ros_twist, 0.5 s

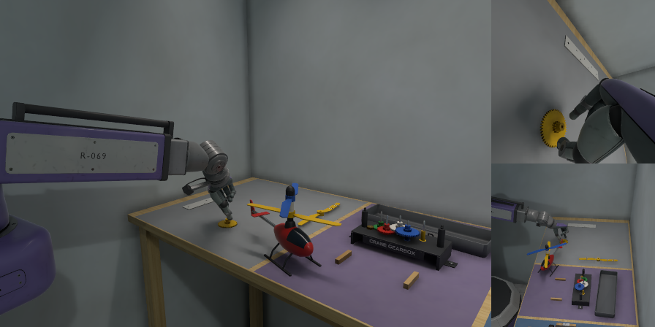R 666 -24 37, 29 -23 -93, 62 79 0, 15, tips 15 24 122, 15 71 123, 6 36 87, -8 32 78, -18 32 70. Base. Camera -100 -628 399, 80 56 -22, 57 -82 -3

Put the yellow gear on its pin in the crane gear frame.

twist: {linear: {x: 0.001, y: -0.002, z: -0.027}, angular: {x: 0.00, y: 0.00, z: 0.00}}
gripper: {position: 0.007}
thumb: {thumb_x: 0.000, thumb_y: 0.009, thumb_z: 0.000}
index: {index_x: 0.000, index_y: -0.014, index_z: -0.001}
middle: {middle_x: 0.000, middle_y: 0.000, middle_z: 0.000}
ring: {ring_x: 0.000, ring_y: 0.000, ring_z: 0.000}
little: {little_x: 0.000, little_y: 0.000, little_z: 0.000}
cmd_vel: {linear: {x: 0.000, y: 0.000}, angular: {z: 0.000}}
